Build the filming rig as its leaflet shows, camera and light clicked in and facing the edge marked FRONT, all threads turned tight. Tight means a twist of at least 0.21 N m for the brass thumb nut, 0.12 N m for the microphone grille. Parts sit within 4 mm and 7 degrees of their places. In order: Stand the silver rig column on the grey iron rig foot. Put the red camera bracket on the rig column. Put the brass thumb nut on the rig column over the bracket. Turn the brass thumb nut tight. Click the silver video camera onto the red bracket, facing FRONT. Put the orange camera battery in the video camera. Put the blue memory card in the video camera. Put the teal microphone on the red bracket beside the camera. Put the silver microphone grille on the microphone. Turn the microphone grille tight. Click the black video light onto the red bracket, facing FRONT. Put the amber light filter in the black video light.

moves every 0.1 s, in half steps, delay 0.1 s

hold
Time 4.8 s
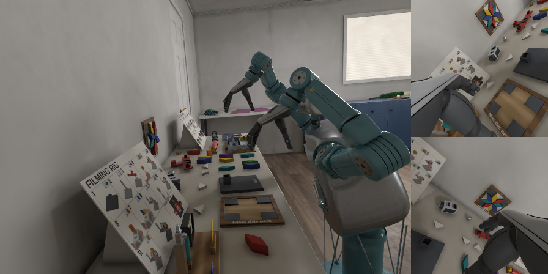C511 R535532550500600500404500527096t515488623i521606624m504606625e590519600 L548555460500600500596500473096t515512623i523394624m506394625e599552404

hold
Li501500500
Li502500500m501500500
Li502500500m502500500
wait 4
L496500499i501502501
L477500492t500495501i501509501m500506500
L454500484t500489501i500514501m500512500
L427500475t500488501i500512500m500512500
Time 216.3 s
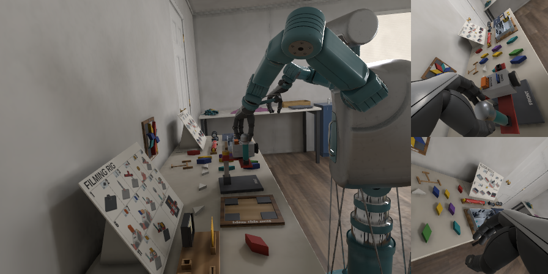C511 R589544605500600500445500584031t515524624i524569626m507570625e652503638 L534555507497600500553501415041t515481624i524425625m506425625e562477421

L497498503503426500500e469536515
L499498501503410500500e466520545
L500498500504398501500
L500500500504396501500
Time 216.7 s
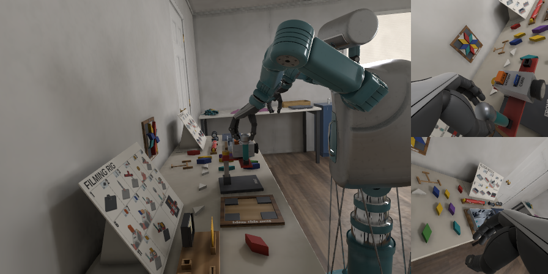C511 R588543605500600500445500584031t515524624i524569626m507570625e652503638 L534555507497600500591502459041t515481624i524425625m506425625e556482426

L499500501503396500500e490472609
L500502500503394500500
L500500500503394500500e498490600
L500500500503396500500
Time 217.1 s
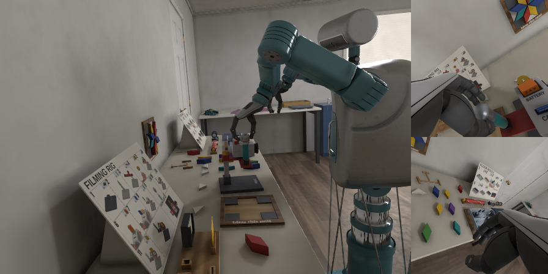C511 R588544605500600500445500584031t515524624i524569626m507570625e652503638 L534555508497600501594503535041t515481624i524425625m506425625e553478447

L500500500503396500500e503502578
L500500500503396500500
L500500500501424499500e502508544
L500500500501466499500
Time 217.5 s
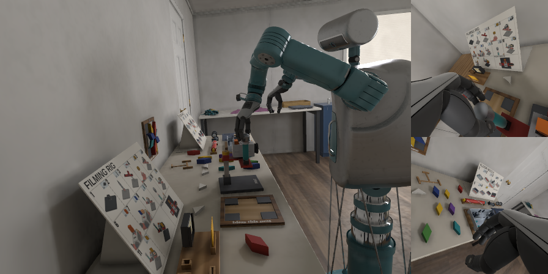C511 R589544605500600500445500584031t515524624i524569626m507570625e652503638 L534555508497600501545501589041t515481624i524425625m506425625e553479464

L500500500500492500500
hold
L500500500t500499500
Lt500495500i500505500m500505500
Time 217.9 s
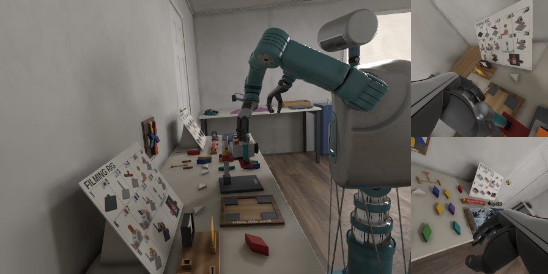C511 R589544605500600500445500584031t515524624i524569626m507570625e652503638 L534555508497600500537501593041t515481624i524425625m506425625e554479466

L499498499
Lt500495500i500505500m500505500
Lt500496500i500505500m500505500
Lt500496500i500505500m500505500
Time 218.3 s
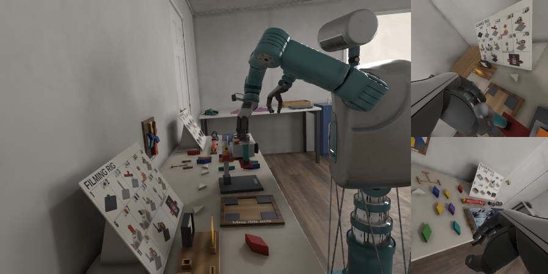C511 R589544605500600500445500584031t515524624i524569626m507570625e652503638 L534555508497600500537501593031t515476624i524431625m506430625e554479466

Lt500501500i500505500m501500500
Li500505500
L500502500t500493499i499502500m500504499
L500502500500526500500t501484497i499504499m499508498
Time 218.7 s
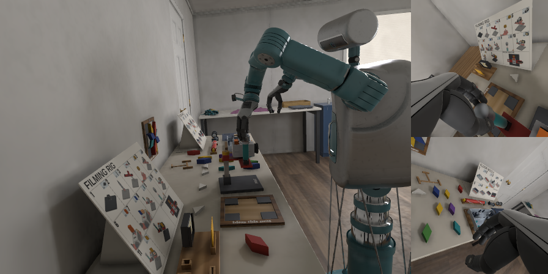C511 R589544605500600500445500584031t515524624i524569626m507570625e652503638 L534555508497600500537501593030t515478625i524435626m507431626e554479466

L500502500499566501500t501485497m499507498
L501500499497592500500t501485496i499505498m500508497
L501500499497600500500t501484496i499506498m500509497e504484435
L500500500497602500500t500482495i499508497m500510496
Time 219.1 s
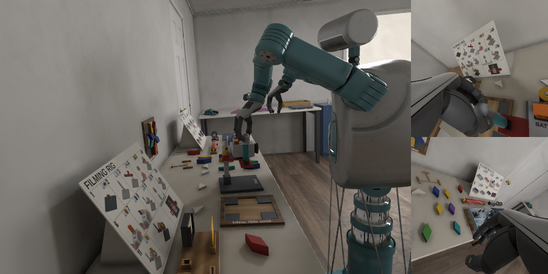C511 R589544605500600500445500584031t515524624i524569626m507570625e652503638 L534555508497600501577502563026t516474624i524435625m506432626e554477459

L500500500497602500500t500480494m500511496
L500500500497600500500t501479494i498509497e505512405
L499500499497600500500
L500502500497600500500t500479494e504548391
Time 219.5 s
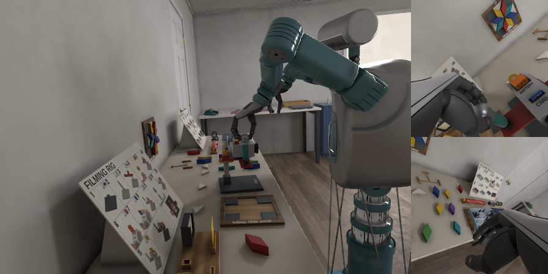C511 R588544605500600500445500584031t515524624i524569626m507570625e652503638 L534555508497600500600503493026t516474624i524435625m506432625e554477441

L499502499497600500500
L497502497497596500500
L497502497497590500500
L497502500499584499500
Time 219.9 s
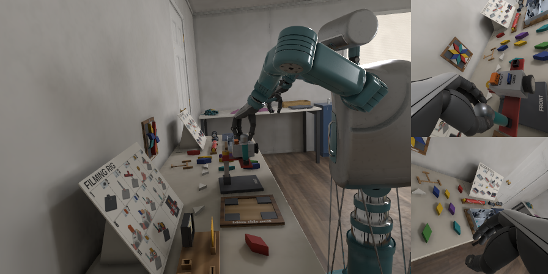C511 R589544605500600500445500584031t515524624i524569626m507570625e652503638 L534555507497600500570502429026t516474624i523435625m506432625e556487421

L496502502500578500500e499536475
L497502500500576500500e490548485
L499502499497578500500
L499502499497582500500
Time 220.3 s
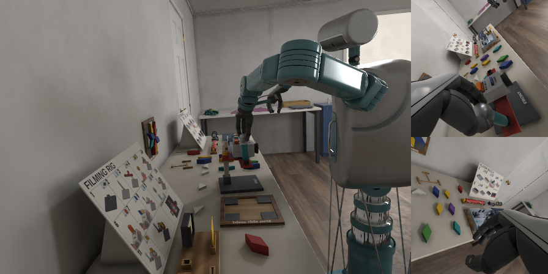C511 R589544605500600500445500584031t515524624i524569626m507570625e652503638 L534555508497600501519501402026t516474624i523436625m506432625e556495414

L497502500497586500500
L497502500496592502500
L500502500496598502500e463520567
L500502500496602502500
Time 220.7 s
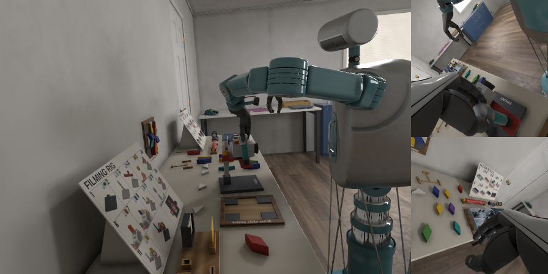C511 R589544605500600500445500584031t515524624i524569626m507570625e652503638 L534555507497600501456499410026t516474624i523436625m506432625e551503420

L499502501496602502500
L499502501496602502500e474504594
L500502500496600502500t500479494i499508498
L500502500496584502500
